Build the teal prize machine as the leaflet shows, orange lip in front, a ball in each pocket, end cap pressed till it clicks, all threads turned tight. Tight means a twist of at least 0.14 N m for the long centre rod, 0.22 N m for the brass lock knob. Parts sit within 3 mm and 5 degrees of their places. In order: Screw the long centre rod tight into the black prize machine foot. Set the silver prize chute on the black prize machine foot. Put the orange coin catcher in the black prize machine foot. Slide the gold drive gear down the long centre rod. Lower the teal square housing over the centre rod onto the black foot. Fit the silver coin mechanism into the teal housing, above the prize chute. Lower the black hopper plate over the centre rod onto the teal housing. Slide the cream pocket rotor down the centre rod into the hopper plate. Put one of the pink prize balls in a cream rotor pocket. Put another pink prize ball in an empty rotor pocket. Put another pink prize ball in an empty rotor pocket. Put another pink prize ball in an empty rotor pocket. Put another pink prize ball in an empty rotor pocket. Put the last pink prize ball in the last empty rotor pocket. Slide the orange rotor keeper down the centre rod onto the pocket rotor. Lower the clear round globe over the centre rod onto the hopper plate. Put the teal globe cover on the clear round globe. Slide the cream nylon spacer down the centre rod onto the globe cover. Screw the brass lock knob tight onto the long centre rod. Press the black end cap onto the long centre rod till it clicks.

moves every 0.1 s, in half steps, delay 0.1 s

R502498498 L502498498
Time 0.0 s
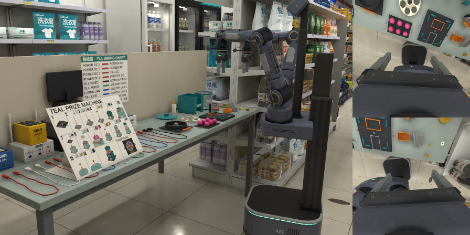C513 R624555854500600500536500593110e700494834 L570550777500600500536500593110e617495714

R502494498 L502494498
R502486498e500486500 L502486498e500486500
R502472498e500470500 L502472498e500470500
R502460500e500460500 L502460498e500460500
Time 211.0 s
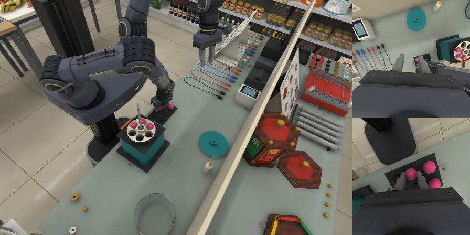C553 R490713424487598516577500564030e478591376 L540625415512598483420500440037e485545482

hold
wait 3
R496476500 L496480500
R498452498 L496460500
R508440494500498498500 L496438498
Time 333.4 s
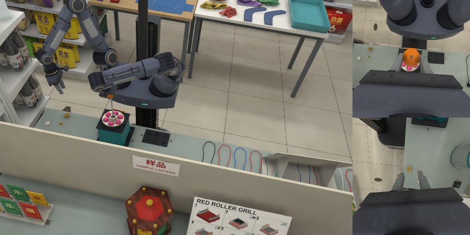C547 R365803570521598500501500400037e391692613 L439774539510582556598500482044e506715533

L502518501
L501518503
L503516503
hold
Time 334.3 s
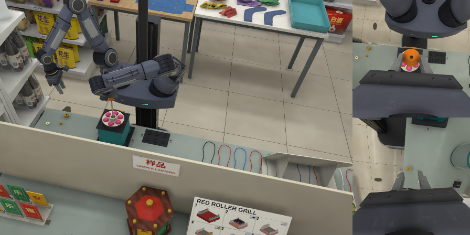C547 R365803570521598500501500400037e391692613 L439779539510582556598500482044e506716532

L503538503
L504558502
L504572502
L502578501
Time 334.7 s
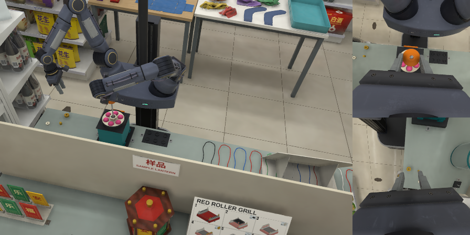C547 R365803570521598500501500400037e391692613 L439788539511582556598500482044e505720529

L502578501
L504576502
L504572502
L502556501
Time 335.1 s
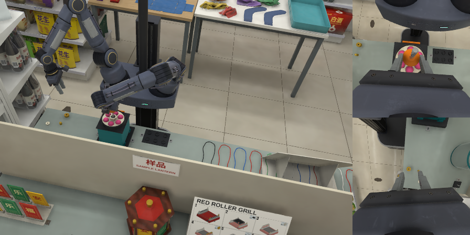C547 R365803570521598500501500400037e391692613 L439805539511582556598500482044e502727525

L501542503
L502528501
L504522502
L504510502
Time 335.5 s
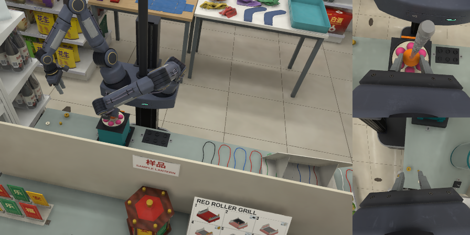C547 R365803570521598500501500400037e391692613 L439814539510582556598500482044e501731523

hold
hold
L502500501499500502516
hold
hold
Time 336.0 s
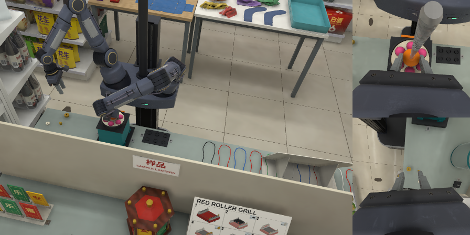C547 R365803570521598500501500400037e391692613 L439815539510582556598501482044e501731523

hold
hold
hold
hold
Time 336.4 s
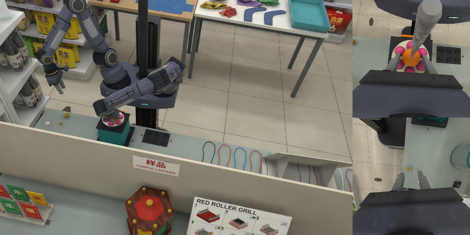C547 R365803570521598500501500400037e391692613 L439815539510582556598501482060e501731523

hold
R507502479499504502491 L500480491
R515504452500510504500 L497462477
R519508426501516507500 L496452470498494499500
R522512409500518509500 L498454471496486500500
